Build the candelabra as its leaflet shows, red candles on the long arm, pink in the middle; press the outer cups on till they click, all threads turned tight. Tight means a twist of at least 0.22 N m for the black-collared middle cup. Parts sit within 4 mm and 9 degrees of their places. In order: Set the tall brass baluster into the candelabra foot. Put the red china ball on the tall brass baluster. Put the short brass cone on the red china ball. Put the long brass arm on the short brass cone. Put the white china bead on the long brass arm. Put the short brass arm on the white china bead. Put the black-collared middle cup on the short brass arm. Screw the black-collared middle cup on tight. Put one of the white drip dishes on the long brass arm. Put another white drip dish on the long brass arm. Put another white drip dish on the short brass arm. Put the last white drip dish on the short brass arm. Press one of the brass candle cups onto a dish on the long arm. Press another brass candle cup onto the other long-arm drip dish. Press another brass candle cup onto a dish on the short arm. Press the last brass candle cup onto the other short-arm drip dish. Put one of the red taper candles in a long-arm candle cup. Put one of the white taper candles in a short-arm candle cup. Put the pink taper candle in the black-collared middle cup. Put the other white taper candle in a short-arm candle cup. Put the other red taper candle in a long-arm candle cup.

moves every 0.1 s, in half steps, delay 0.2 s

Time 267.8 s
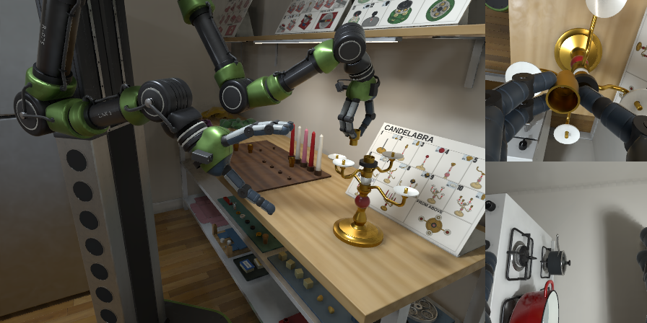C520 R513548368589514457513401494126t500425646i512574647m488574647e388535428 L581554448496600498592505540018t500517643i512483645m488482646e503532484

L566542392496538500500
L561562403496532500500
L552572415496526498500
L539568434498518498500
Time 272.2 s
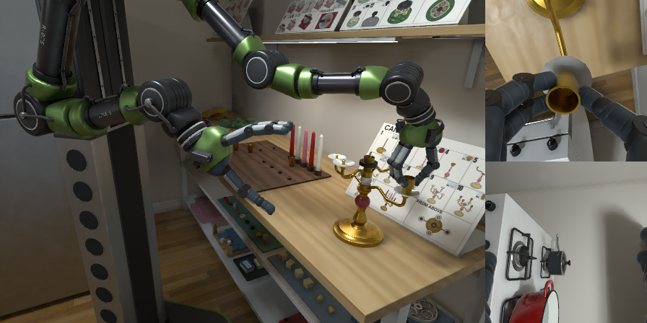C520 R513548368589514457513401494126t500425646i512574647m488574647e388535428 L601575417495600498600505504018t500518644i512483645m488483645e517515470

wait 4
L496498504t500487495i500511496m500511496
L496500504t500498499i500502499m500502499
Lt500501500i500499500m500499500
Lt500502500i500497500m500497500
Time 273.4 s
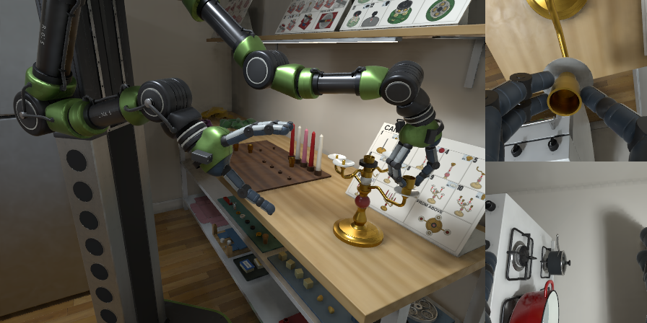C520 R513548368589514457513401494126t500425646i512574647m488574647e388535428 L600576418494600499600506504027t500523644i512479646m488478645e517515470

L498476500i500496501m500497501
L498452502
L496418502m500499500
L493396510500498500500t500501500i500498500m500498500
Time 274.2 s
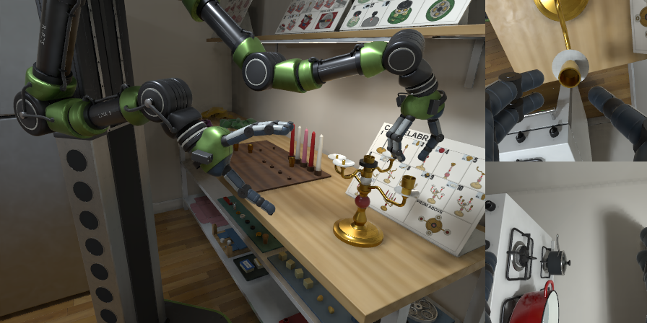C520 R513548368589514457513401494126t500425646i512574647m488574647e388535428 L598557422495600498599505510041t500529645i512471647m488472646e515519473

L430528622502460500500
L430538624502460500500
L430540622502458500500
L430540622502460500500
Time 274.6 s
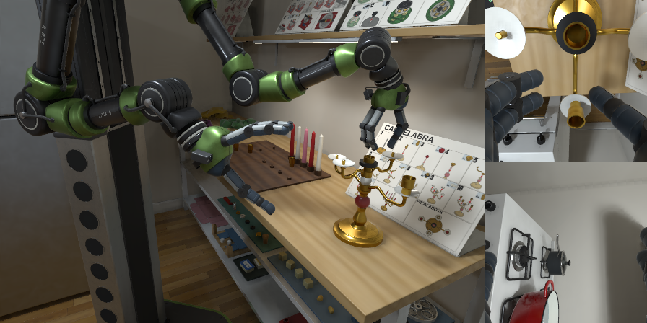C520 R513548368589514457512401494126t500425646i512574647m488574647e388535428 L587560442497600497595504531041t500529645i512471647m488471646e504532484

L430540622502460500500
L432540622502460500500
L434540624502458500500
L436540623502458502500
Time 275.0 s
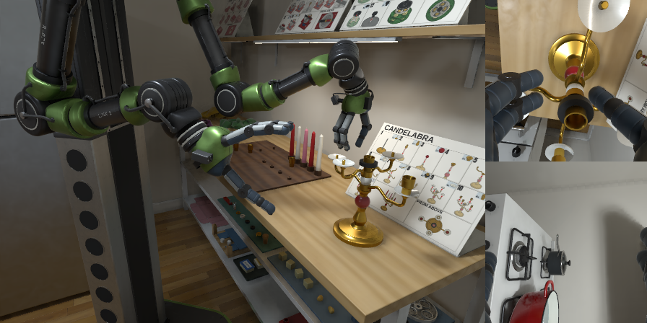C520 R513548368589514457513401494126t500425646i512574647m488574647e388535428 L575567462498600496585504553041t500529645i512471647m488471646e491541496

L438540625502458502500
L442540625502458500500
L449540627502456500500
L455542629502456500500
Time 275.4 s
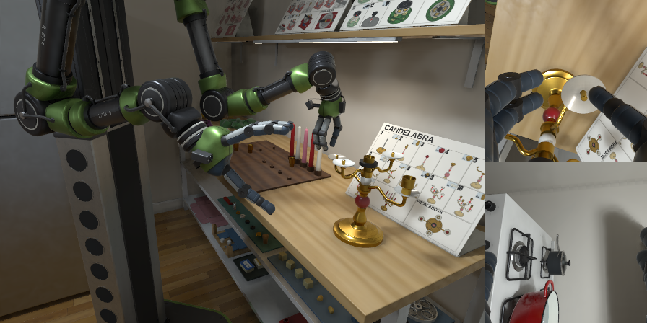C520 R513548368589514457513401494126t500425646i512574647m488574647e388535428 L565574484499600496569504572041t500529645i512471647m488471646e479546505

L461542628502454500500
L467544630504454500500
L473544632504454500500
L479544633504454500500
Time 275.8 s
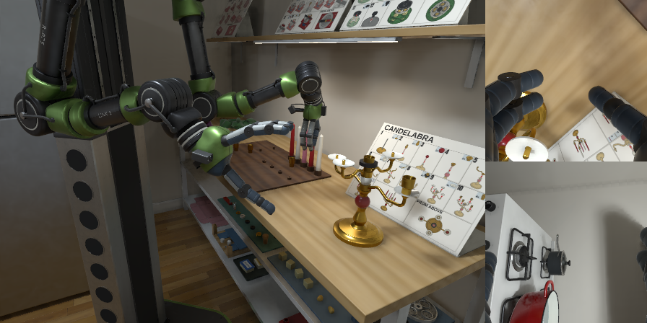C520 R513548368589514457513401494126t500425646i512574647m488574647e388535427 L559581505500600496547503588041t500529645i512471647m488471646e469548511

L485544633502452500500
L489544633502452500500
L497546634502452500500
L501546634504452500500
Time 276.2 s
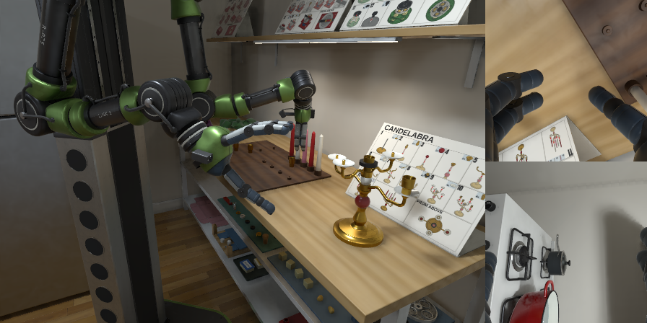C520 R513548368589514457513401494126t500425646i512574647m488574647e388535427 L556589528501600497521503598041t500529645i512471647m488471646e467548514

L505546634504452502500
L507544634504450502500
L509544634504450500500
L509546634504452500500
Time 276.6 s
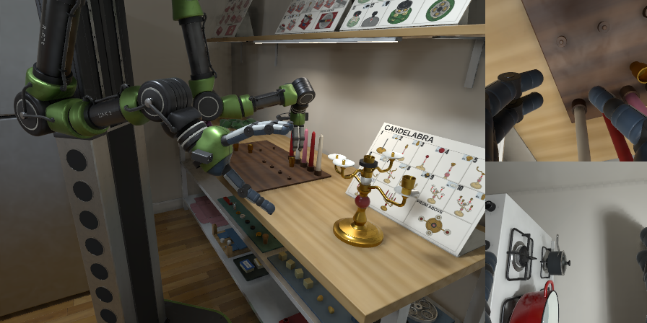C520 R513548368589514457513401494126t500425646i512574647m488574647e388535427 L557597551500600498492502600041t500529645i512471647m488471646e473547516

L509548628502454500500
L508552616502458500500
L504554582502470500500
L503552548502482500500
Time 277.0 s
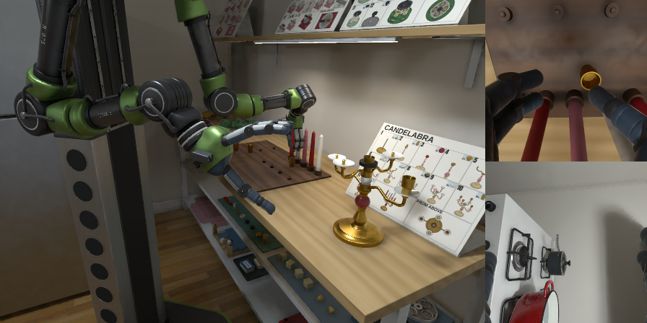C520 R513548368589514457513401494126t500425646i512574647m488574647e388535427 L558605573500600499465501594041t500529645i512471647m488471646e484544524

L499536518
L498518504
hold
hold
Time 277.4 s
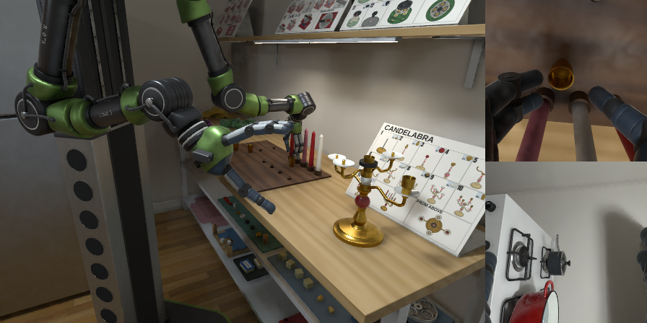C520 R513548368589514457513401494126t500425646i512574647m488574647e388535427 L559613579500600500458501591041t500529645i512471647m488471646e489543527

hold
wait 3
L498496496
hold
hold
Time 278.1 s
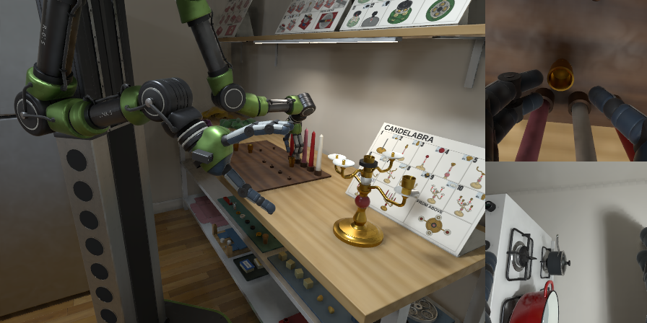C520 R513548368589514457513401494126t500425646i512574647m488574647e388535427 L559613579500600500458500591041t500529645i512471647m488471646e489543527

hold
L498510496
L498522494
L498532492
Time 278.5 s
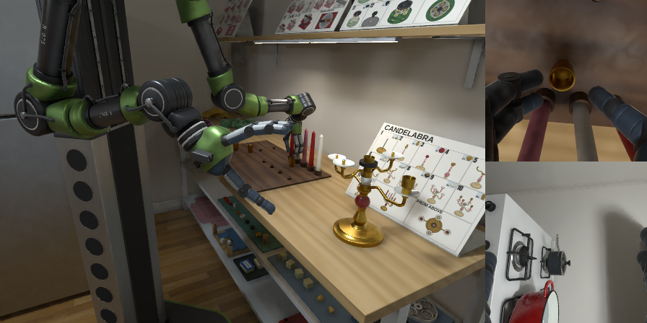C520 R513548368589514457513401494126t500425646i512574647m488574647e388535427 L559613579500600500458500591041t500529645i512471647m488471646e488543527

L498536494t500497500i500504500m500504500
L498536496t500489500i500512500m500512500
L498532498i500512500
L498520498t500489500i500511500m500511500
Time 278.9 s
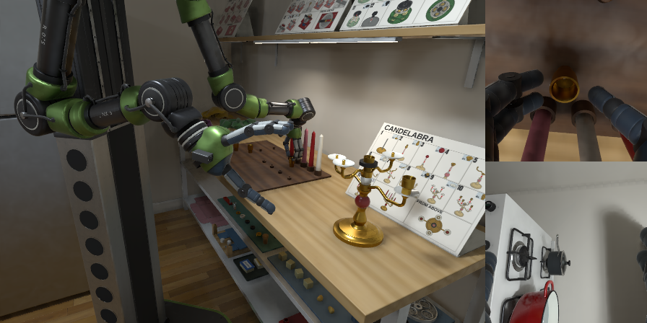C520 R513548368589514457513401494126t500425646i512574647m488574647e388535427 L559619578500600500458500591035t500526645i512474647m488475646e489543527

Lt500494499i500505499m500505499
Lt500487494i500510496m500510496
L496502498500500502500t500479490i500516493m500516493
Lt500481491i500514494m500515494
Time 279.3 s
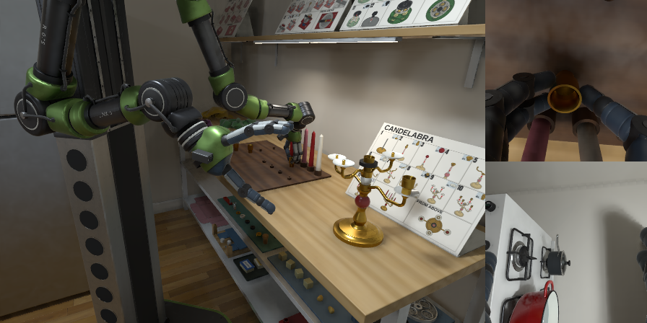C520 R513548368589514457513401494126t500425646i512574647m488574647e388535427 L559622578501600500458500591019t500519645i512483647m488482646e490542527

Lt500479491i500517493m500518493
Lt500479491i500518493m500519493
Lt500478490
hold
L498498498
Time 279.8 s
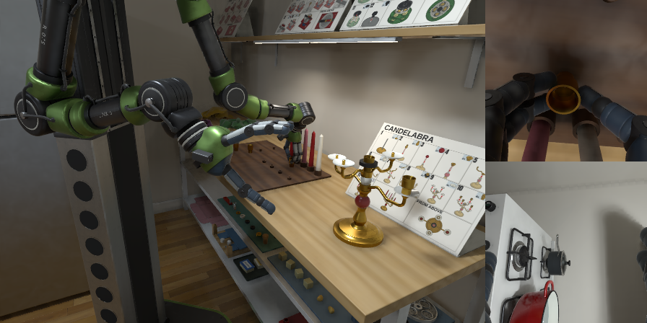C520 R513548368589514457513401494126t500425646i512574647m488574647e388535427 L558622578500600500458500591017t500517644i512483646m488483646e490542527

L498490500
L498478500
L500468500
L498466498
L498476498
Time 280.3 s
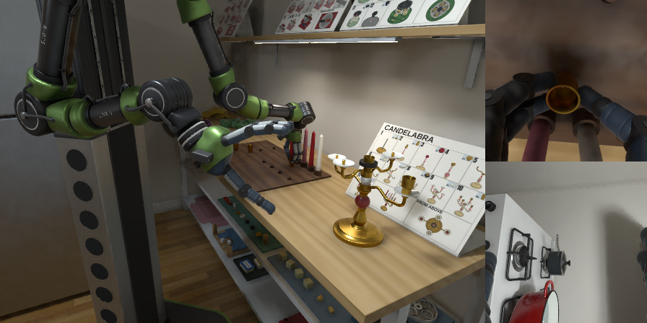C520 R513548368589514457513401494126t500425646i512574647m488574647e388535427 L559620578499600500458500591018t500517644i512483646m488482646e490542527

hold
Lt500479491m500519492
L498496500
hold
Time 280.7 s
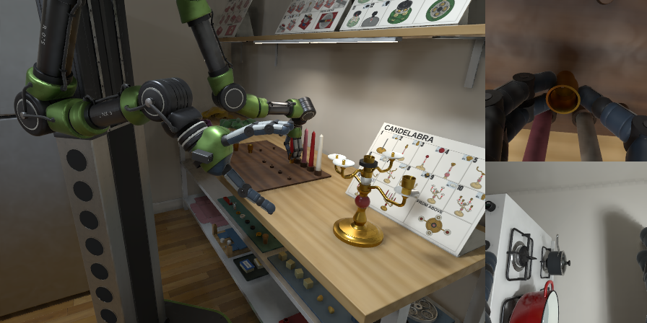C520 R513548368589514457513401494126t500425646i512574647m488574647e388535427 L558617578499600500458500591018t500517644i512483646m488482646e489543527

hold
L501486480500506498500
L506476458500514498500
L510460425500524498500
L513448403500532500500
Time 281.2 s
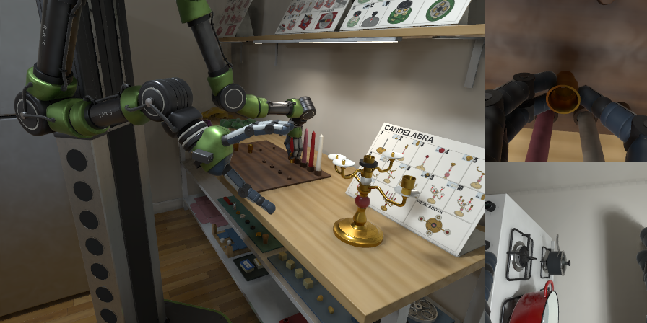C520 R513548368589514457513401494126t500425646i512574647m488574647e388535427 L559615575500600500461500592018t500517644i512483646m488483646e488543525

L516438387500538500500
L518434381498542500500
L518432377498542500500
L518432377498542500500
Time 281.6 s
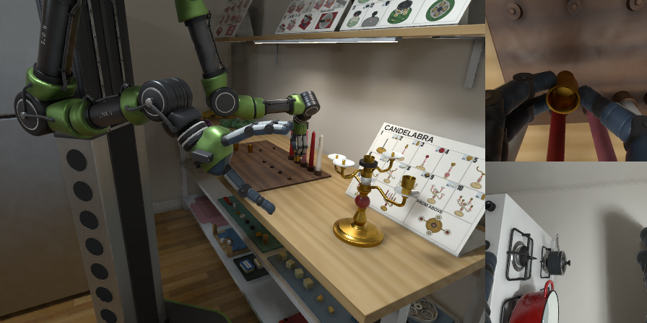C520 R513548368589514457513401494126t500425646i512574647m488574647e388535427 L562606558500600500481500598018t500517644i512483646m488483646e482546519

L518434377498542500500
L520432377496542500500
L520434377496542500500
L520432377496540500500
